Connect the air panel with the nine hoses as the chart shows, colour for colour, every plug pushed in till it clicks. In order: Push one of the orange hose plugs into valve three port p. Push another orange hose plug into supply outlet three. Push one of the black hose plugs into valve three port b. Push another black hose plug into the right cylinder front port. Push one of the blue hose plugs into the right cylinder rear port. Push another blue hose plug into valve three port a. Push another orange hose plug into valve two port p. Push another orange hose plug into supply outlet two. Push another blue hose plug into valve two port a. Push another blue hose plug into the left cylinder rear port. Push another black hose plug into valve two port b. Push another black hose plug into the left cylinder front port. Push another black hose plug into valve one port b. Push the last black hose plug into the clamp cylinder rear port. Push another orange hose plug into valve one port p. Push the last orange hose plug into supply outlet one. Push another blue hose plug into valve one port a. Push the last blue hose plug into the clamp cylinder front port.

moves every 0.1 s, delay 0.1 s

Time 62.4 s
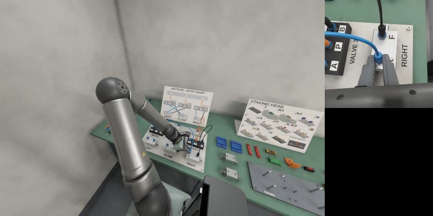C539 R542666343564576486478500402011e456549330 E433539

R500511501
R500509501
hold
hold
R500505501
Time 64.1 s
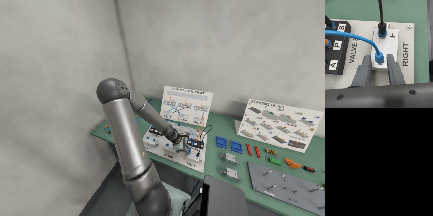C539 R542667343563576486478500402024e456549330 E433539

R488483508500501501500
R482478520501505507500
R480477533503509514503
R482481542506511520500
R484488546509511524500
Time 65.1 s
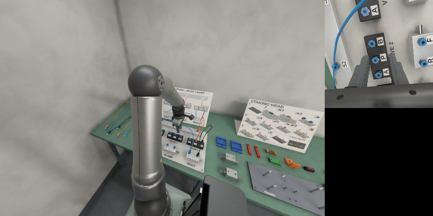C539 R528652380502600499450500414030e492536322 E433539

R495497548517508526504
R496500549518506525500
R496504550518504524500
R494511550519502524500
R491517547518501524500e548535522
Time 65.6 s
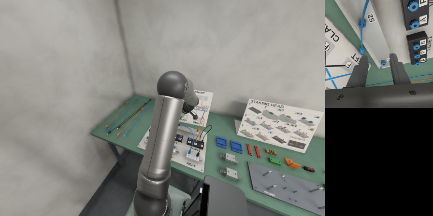C539 R525652407458586531440500420034e513547331 E433539

R490524540516501521500
R490529532513501517500
R491526520508501511500
R494521510505501506500
R496512503
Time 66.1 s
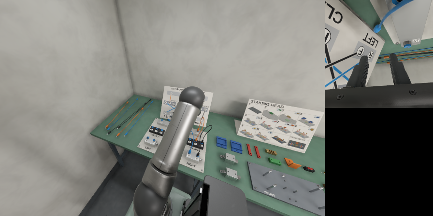C539 R519664424436560548440500420034e529564341 E433539

hold
hold
hold
R500501500500500500485
hold
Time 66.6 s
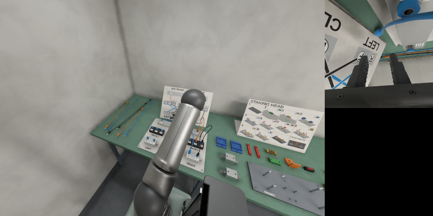C539 R519666425436559549439500421031e530565341 E433539

hold
hold
R500500500499500499500
R500500500498501497500
R499500501496503495500
R498501501493506492500
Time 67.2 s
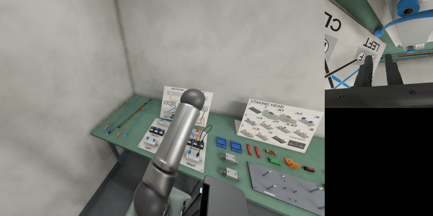C539 R519666425438562549438500421019e527563341 E433539

R497502501489509488500
R494502500485511485500
R493503501484512483500
R494509503488509487500
R494515504493505493500
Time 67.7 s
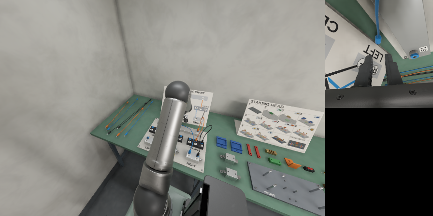C539 R516668426465584540425500434019e507556344 E433539

R496518504
R496517503499501499500
R498515503
R498512502
R499508502
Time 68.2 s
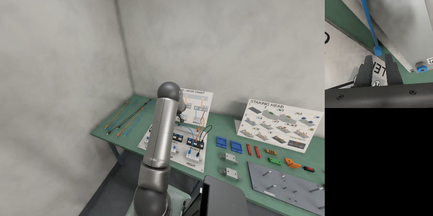C539 R514677427470588537423500437019e506561348 E433539

R499505501
hold
R500500500500500500481
hold
hold
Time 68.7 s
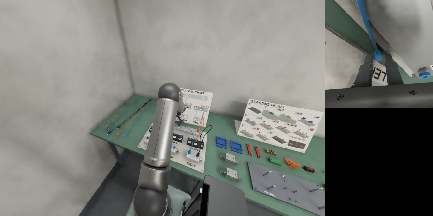C539 R514679428470588537423500437011e506562349 E433539

hold
hold
hold
R500491499
R502480497498500499500
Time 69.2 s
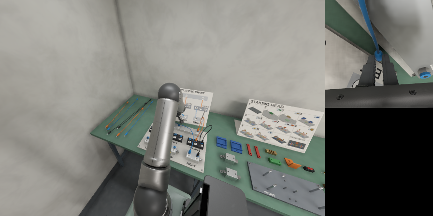C539 R514677428470588537423500437010e505561348 E433539

R506469491493500495500
R510462484488500490500
R515461475483500486500
R520465468480500484500
R522471464479500483500
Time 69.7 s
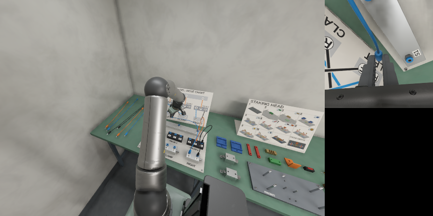C539 R520658417488598515423500436010e490552342 E433539

R523475462479500482500
R524481460479500482500
R526486457478500482500
R527493456478501483500
R527500456478501483500
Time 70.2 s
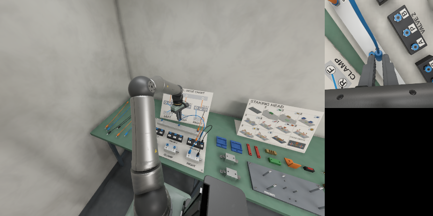C539 R534648394520595476422500437010e477552342 E433539

R528507456479501483500
R527513457480502484500e486523516
R523520464483502486500e490526519
R518524473486501489500e491528519
R511522483491500494500e494523515
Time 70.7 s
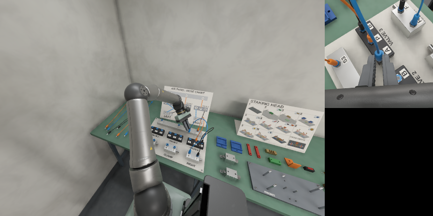C539 R547657374542573446421500439010e470565351 E433539

R506516491496500497500
R503509496
hold
hold
hold
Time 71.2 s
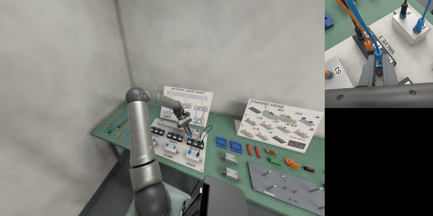C539 R549661371544569443421500439010e469569353 E433539

hold
hold
R499503500
R499507500
R500508500
R500507500
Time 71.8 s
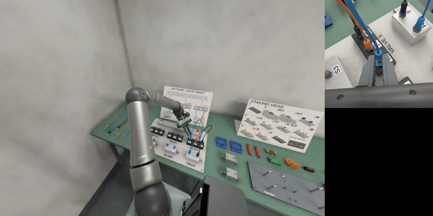C539 R549663371544569443421500439010e469571354 E433539

R500508501
R500509500
R500506500
hold
hold
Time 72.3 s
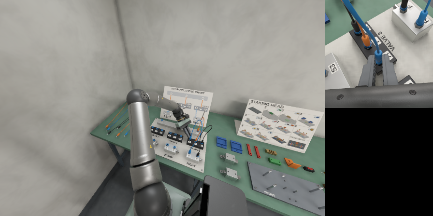C539 R549666371544569443421500439010e469573355 E433539

hold
R500507500
R500511500
R499514500
R499516500
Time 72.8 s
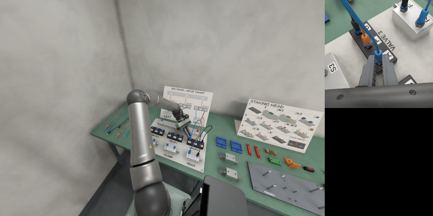C539 R549667372545568442421501439010e469575356 E433539

hold
hold
hold
R500506499
R503493496
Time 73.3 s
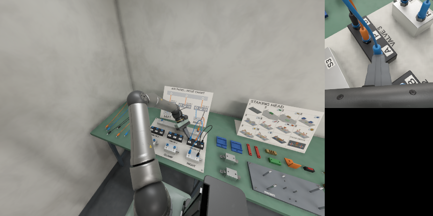C539 R548671372544569443421500439000e469575356 E433539

hold
R502498497
hold
R500500500500500500500
hold
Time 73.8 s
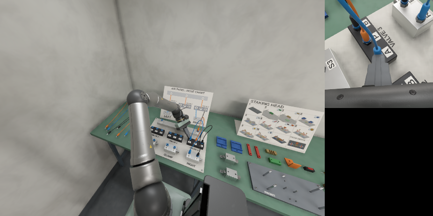C539 R548669372544570444421500439000e469574356 E433539

hold
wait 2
R501502499500500500524
R501503499
hold
R499501500
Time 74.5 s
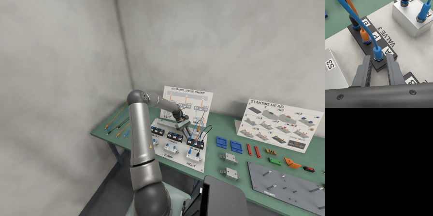C539 R548669372544570444421500439024e469574356 E433539

hold
hold
hold
hold
R496491505500499500500
R490481510501498502500
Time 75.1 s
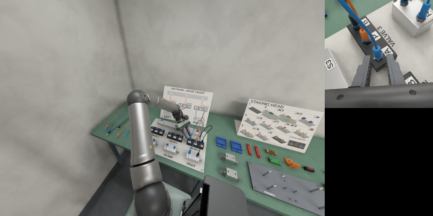C539 R547668373544570444421500438024e468573355 E433539

R479472516504493504500
R470466521508487507500
R462464521509484509500
R459467520509482511503
R455471519509481513500
